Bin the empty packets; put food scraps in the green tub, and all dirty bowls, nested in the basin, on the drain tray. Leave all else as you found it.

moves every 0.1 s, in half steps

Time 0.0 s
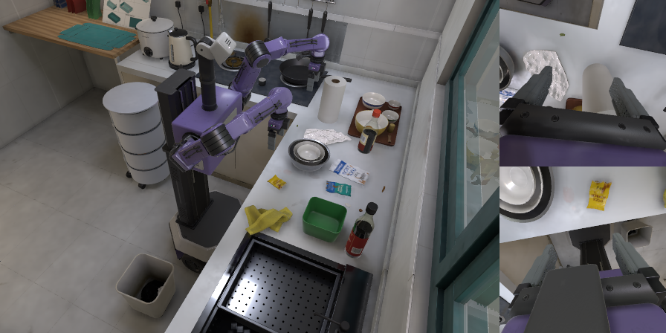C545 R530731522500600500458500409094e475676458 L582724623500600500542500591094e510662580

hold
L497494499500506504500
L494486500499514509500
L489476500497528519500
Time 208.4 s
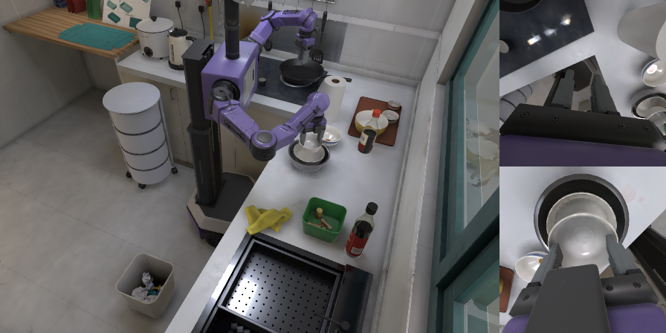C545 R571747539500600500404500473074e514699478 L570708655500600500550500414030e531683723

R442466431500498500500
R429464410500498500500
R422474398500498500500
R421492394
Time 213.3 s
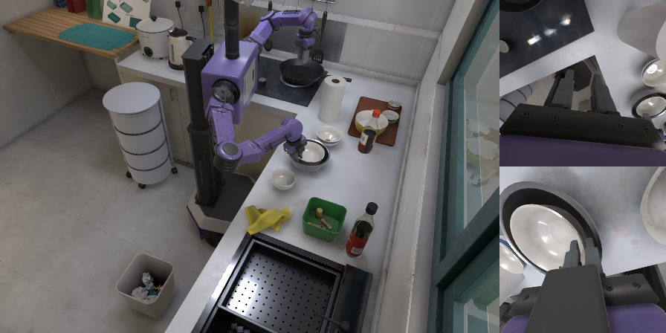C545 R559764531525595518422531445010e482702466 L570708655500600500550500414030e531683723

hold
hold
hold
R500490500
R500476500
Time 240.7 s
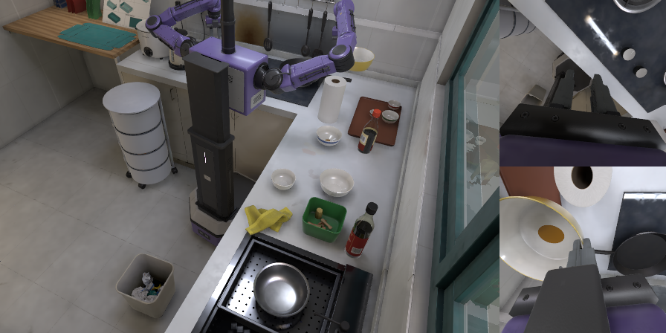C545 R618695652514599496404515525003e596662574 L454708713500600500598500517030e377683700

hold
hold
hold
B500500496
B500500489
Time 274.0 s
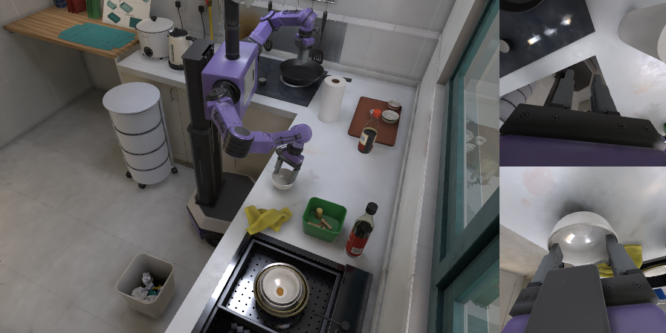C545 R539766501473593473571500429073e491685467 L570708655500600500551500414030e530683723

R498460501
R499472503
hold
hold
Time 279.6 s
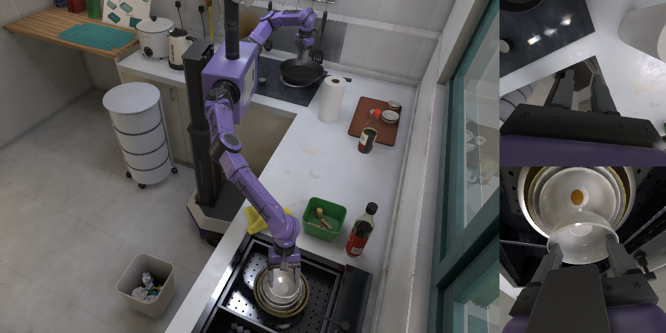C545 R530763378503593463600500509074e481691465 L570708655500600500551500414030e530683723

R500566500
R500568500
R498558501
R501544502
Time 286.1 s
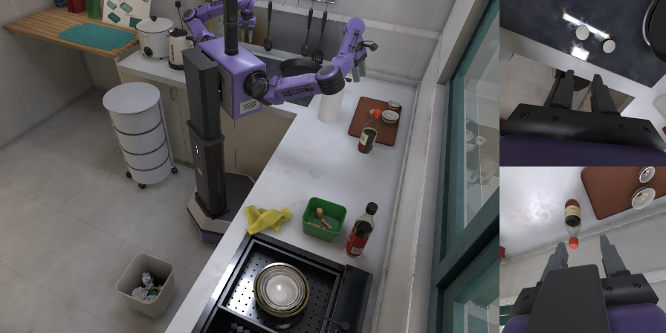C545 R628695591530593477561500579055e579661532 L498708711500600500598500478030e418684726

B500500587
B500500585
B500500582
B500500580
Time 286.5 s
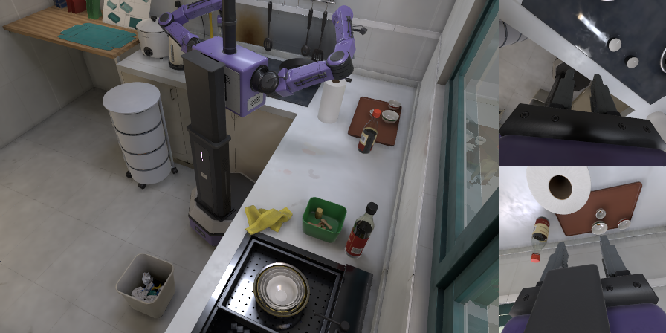C545 R625695630535593485539500592055e592661561 L470708714500600500600500503030e388684709

B500500576
B500500572
B500500568
R501500497 B500500563
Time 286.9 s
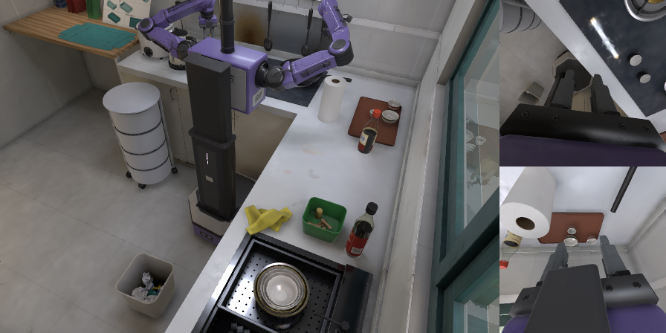C545 R613695667537593494516500599055e598661588 L442708711500600500596500527030e367684689

B500500558
B500500552
L502500499 B500500546
B500500539
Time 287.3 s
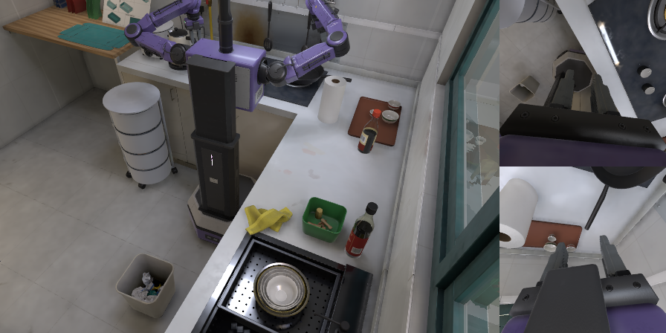C545 R601695688538593500500500600055e598661608 L426708705500600500591500542030e355684672

R501500497 B500500532
B500500526
B500500519
B500500512
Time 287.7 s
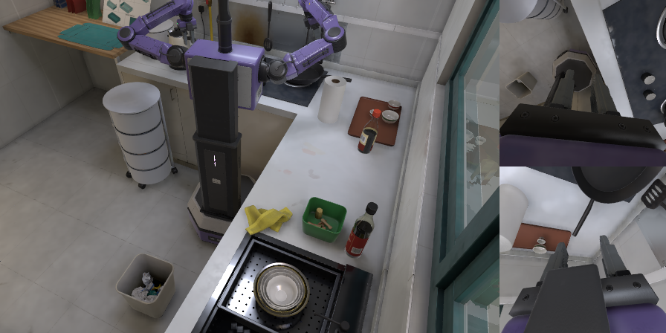C545 R594695698538593503492500600055e598661618 L417708701500600500587500549030e349684663

R502500499 L503500501
hold
hold
hold
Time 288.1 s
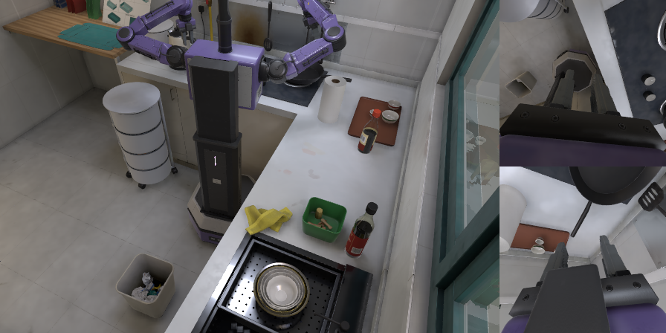C545 R594695699538593503491500600055e598661619 L417708701500600500587500550030e349683662

R499498498500502500500
hold
R500500500
hold
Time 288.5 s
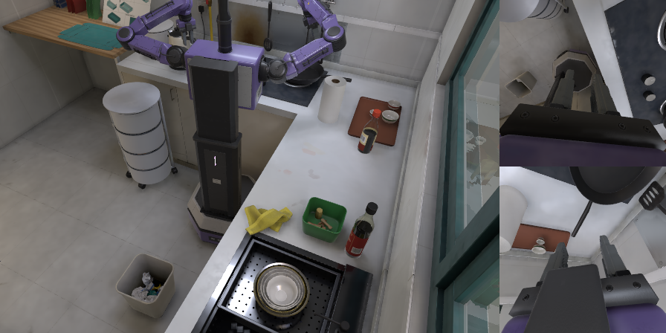C545 R594695699538593503492500600055e597661619 L417708701500600500587500550030e349683662

hold
hold
R520512503
R545526506499502503500
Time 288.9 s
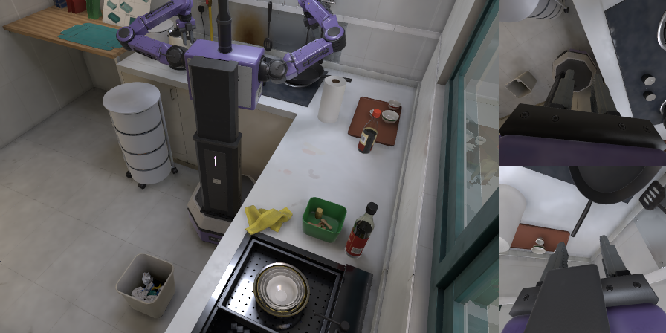C545 R595696699538593503492500600055e598661619 L417708701500600500587500550030e349683662

R580548507500502506500
R604562506501504508497
R618574500503504507500
R623576494505506507494
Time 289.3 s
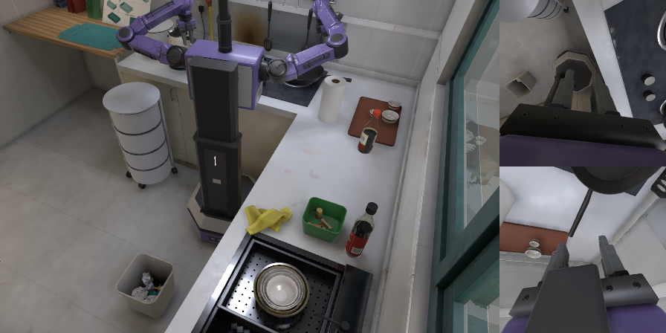C545 R611706700533594502494500600052e601668617 L417708701500600500587500550030e349683662

R621578486506506504500
R621578480506508504494
R620578471507508501500
R620578465509508501494
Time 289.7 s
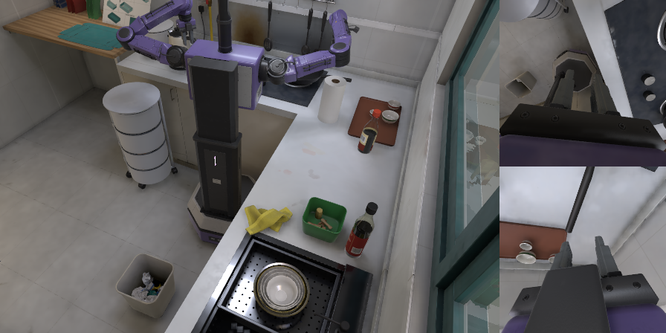C545 R636722696530595504500496600034e605677612 L417708701500600500587500550030e349683662

R618576457510508498500
R615574449510510498495
R615572443511510496500
R613570438510510494495
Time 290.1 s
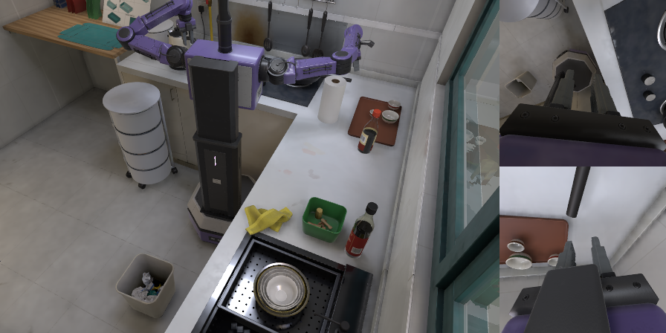C545 R655734688531595508505490599029e606684606 L417708701500600500587500550030e349683662

R612568429510510492500
R610564424509510490500
R607562416510510487500
R602558412509510486500
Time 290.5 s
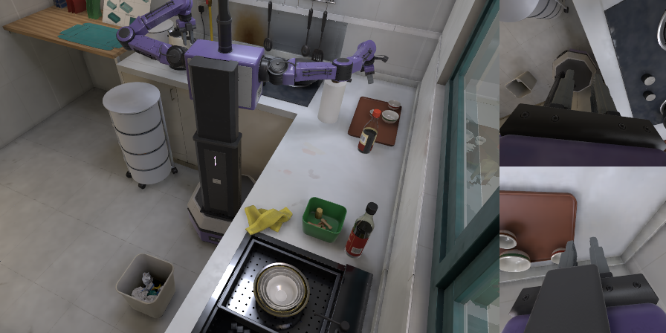C545 R675747675537592511511484598024e607689600 L417708701500600500587500550030e349683662

R599552404509512484500
R598548400506510483500
R594542396505510481500
R586536397503508480500
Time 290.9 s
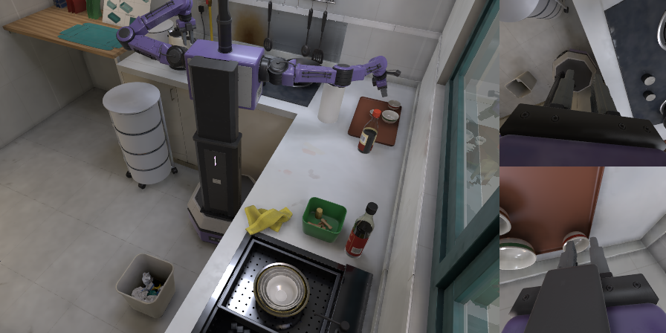C545 R695757654548587512516478596024e607693594 L417708701500600500587500550030e349683662

R570526412503508481500
R549516435502504484500
R526508464
R511502485
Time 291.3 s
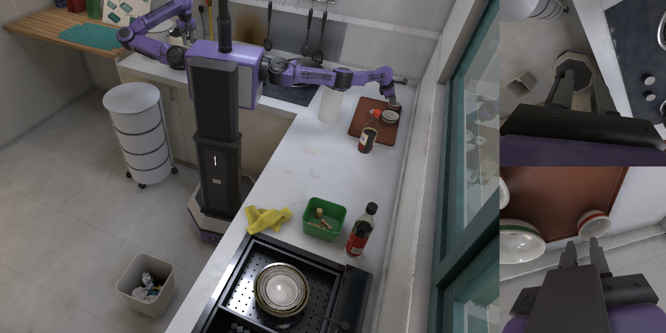C545 R704760643556582511516476596024e606695590 L417708701500600500587500550030e349683662

hold
hold
hold
R508516503
R517530504
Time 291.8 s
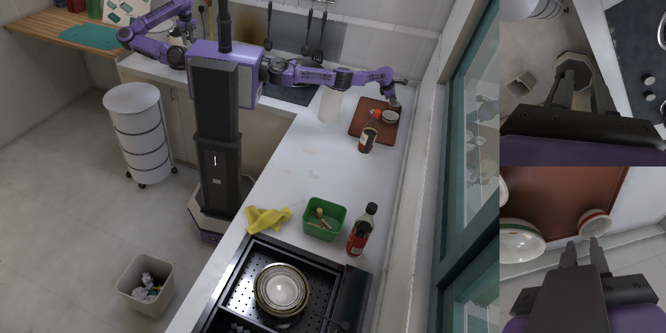C545 R704761643556582511516476596024e606695591 L417708701500600500587500550030e349683662

R521538504
R521534504
R519530503
R516524502
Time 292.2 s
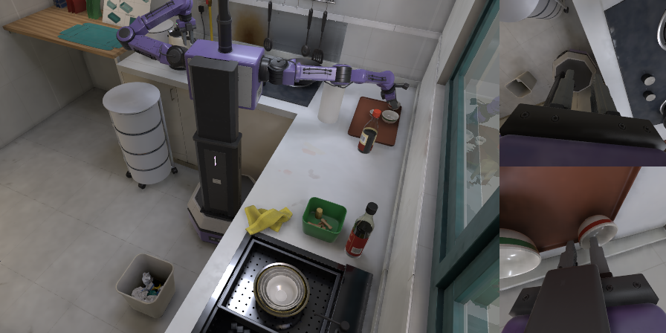C545 R708767644556582511516476596024e607695601 L417708701500600500587500550030e349683662

R510516503
hold
hold
hold
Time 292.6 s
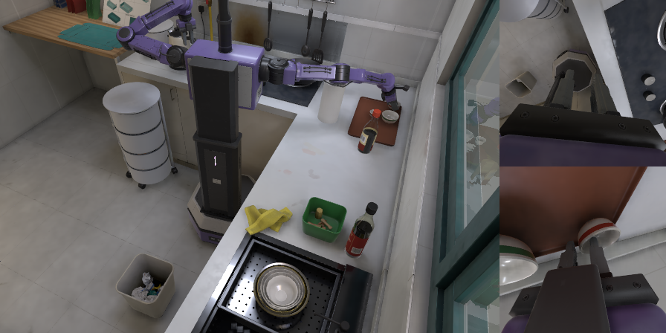C545 R710769644556582511516476596024e607697604 L417708701500600500587500550030e349683662

R500498500500500500475
hold
R500500500
hold
R500498500
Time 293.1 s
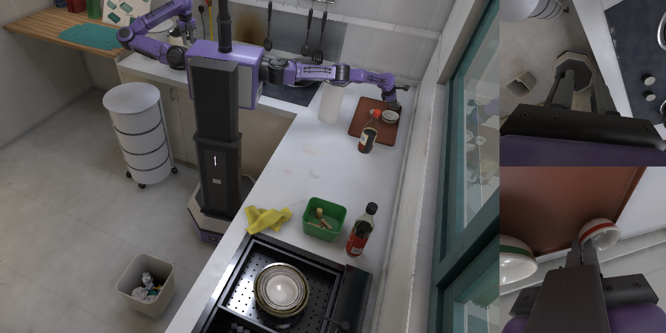C545 R710769644556582511516476596008e607697604 L417708701500600500587500550030e349683662

R500484500
R500468500
R499456498
R499458498
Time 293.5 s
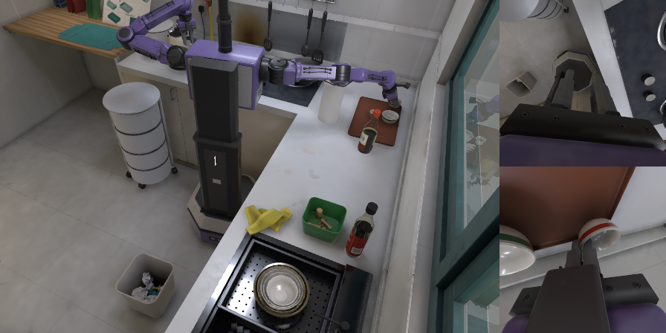C545 R710765644556582511516476596008e607695602 L417708701500600500587500550030e349683662

R499472498
R500488500
hold
hold
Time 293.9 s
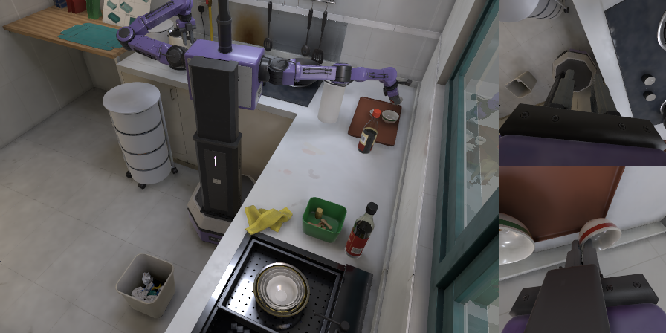C545 R710761644556582511516476596007e607694600 L417708701500600500587500550030e349683662

R501484493500512500500
R503468481500526500500
R502450467498542501500
R496442457496552501500
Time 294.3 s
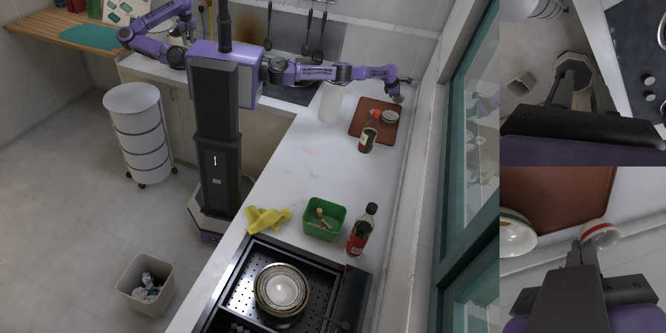C545 R710757641556583503529476593008e607693600 L417708701500600500587500550030e349683662

R484442448496558501500
R471452443496560501500
R456470438498562501500
R442492437496562501500
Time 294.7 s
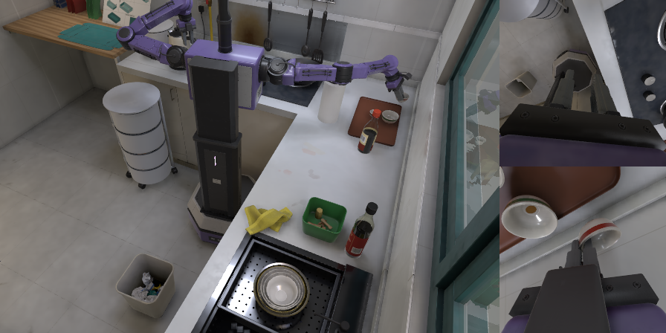C545 R706748631553583482561478576008e607691596 L417708701500600500587500550030e349683662

R428516434497562503500
R421534437497558503500
R426536445497548503500
R440530457497536503500
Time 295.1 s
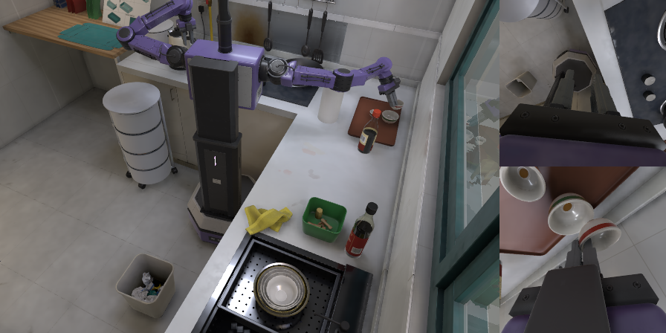C545 R693752620542583463584480550007e606696587 L417708701500600500587500550030e349683662

R462518476499522503500
hold
R495502498
hold
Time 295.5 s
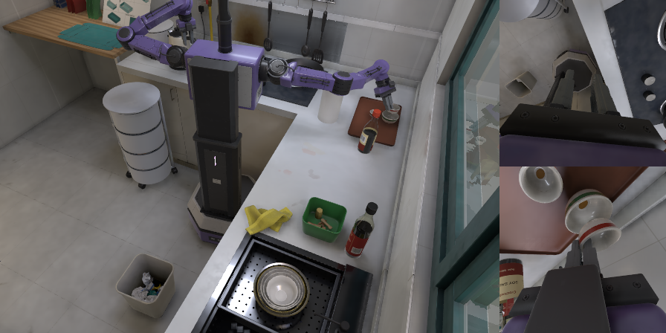C545 R688754617537583459589481542007e605697584 L417708701500600500587500550030e349683662

hold
R501514502
R503528503
R503536503
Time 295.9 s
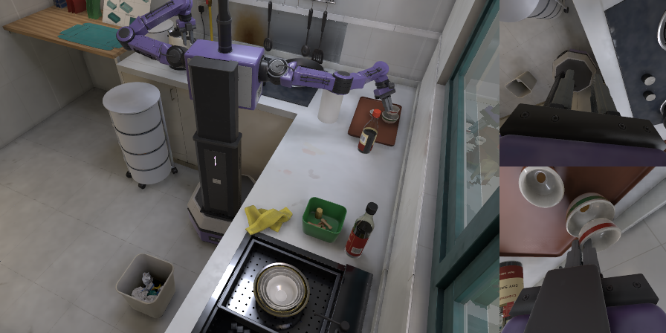C545 R688758617537583459589481542007e605697585 L417708701500600500587500550030e349683662

R503534503
R503530501
R500524500
R500514500
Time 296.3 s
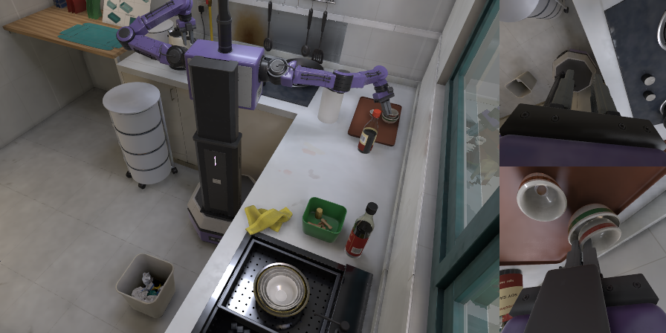C545 R688763617537583459589481542007e606696588 L417708701500600500587500550030e349683662

R500506500500500500510
R500500500500500500508
hold
hold
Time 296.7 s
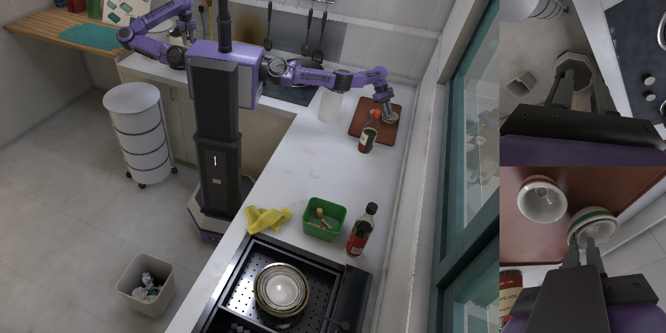C545 R688763617537583459589481542015e606696588 L417708701500600500587500550030e349683662

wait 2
R493480509
R484462519501498502509
R468460534506494509500
R460474544509488518540
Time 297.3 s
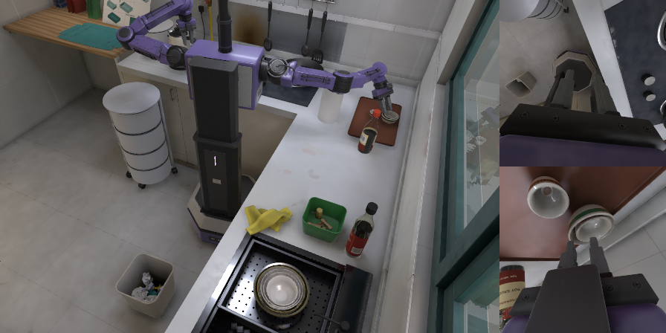C545 R686758620536584460589482543024e605697586 L417708701500600500587500550030e349683662

R450496557512480530540
R447514562515474537511
R453520555513476533500
R464518540510482526500
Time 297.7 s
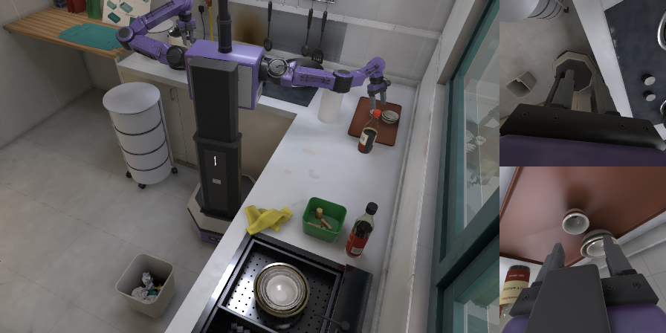C545 R677759631523593472584495554065e606696587 L417708701500600500587500550030e349683662

R480510521504490516500
R492504507503496507500
R499500503
hold
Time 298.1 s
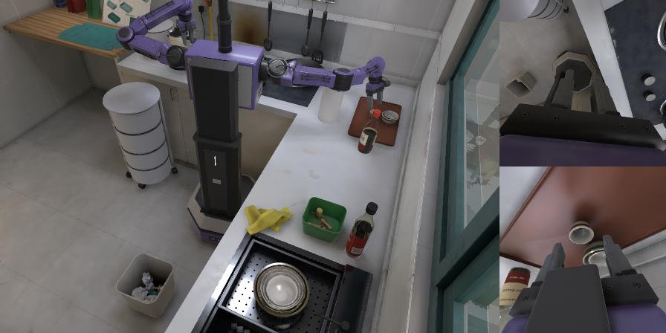C545 R674761633518595475582500558065e606695588 L417708701500600500587500550030e349683662

hold
R502516495
R505532491
R506542487
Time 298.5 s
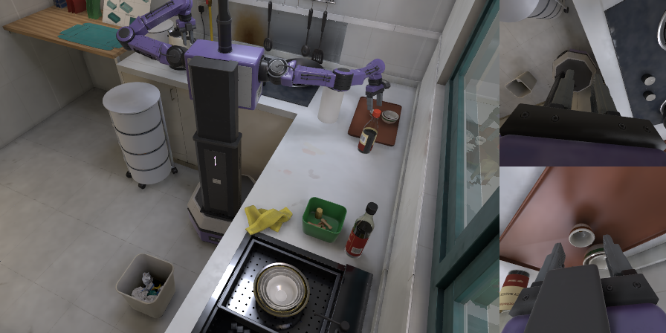C545 R675763633518595475582500558065e606695589 L417708701500600500587500550030e349683662

R506540489
R505534491
R506528493
hold
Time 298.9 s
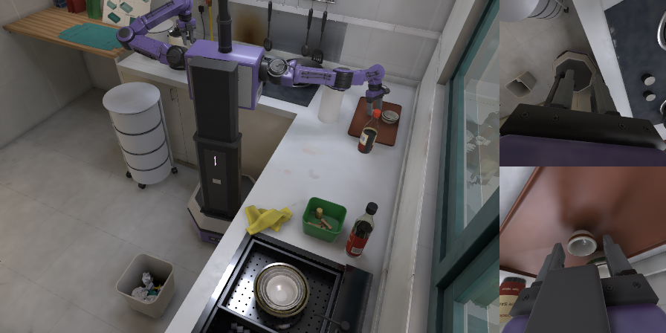C545 R676770631518595475582500558065e606694590 L417708701500600500587500550030e349683662

R501508497
hold
hold
hold
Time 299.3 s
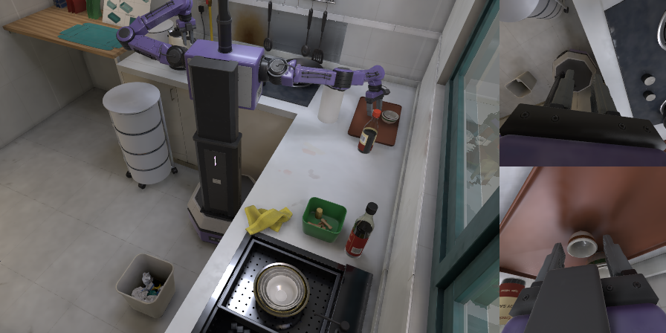C545 R676771631518595475582500558065e606694591 L417708701500600500587500550030e349683662

R500498500500500500460
R500498500500500500460
R500500500500500500460
R500500500500500500490
R500492500500500500490
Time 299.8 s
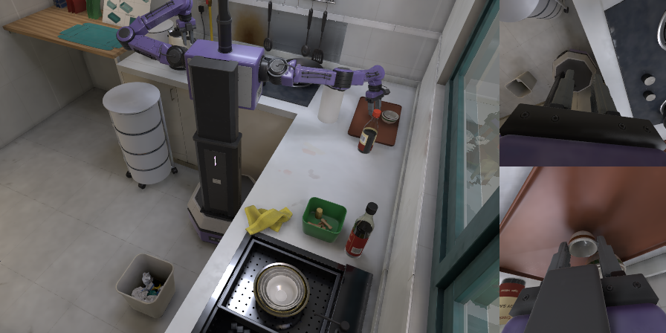C545 R676771631518595475582500558046e606694591 L417708701500600500587500550030e349683662

R500476500500500500490
R500462500
R500456500
R499464498
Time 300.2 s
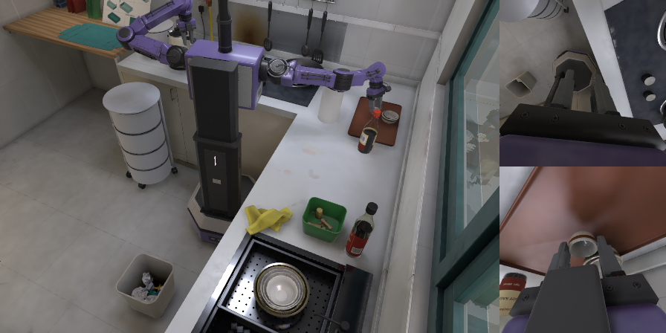C545 R676765631518595475582499558046e606695588 L417708701500600500587500550030e349683662

R500480500
hold
hold
hold
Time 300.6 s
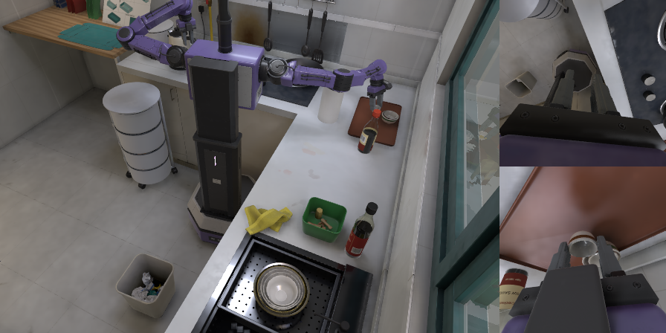C545 R676763631518595475582500558046e606695588 L417708701500600500587500550030e349683662

hold
R504480509
R513460516500498500500
R537438511500494500500
R560436493498490501500
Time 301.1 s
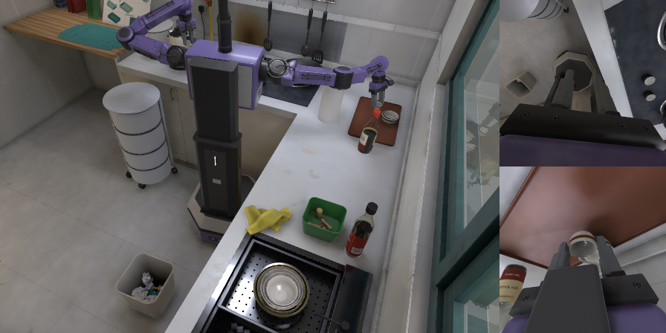C545 R679757633518595476581500559046e606693591 L417708701500600500587500550030e349683662

R576462463498482501500
R580498442499476498500
R565522435499478498500
R545524445501484497500
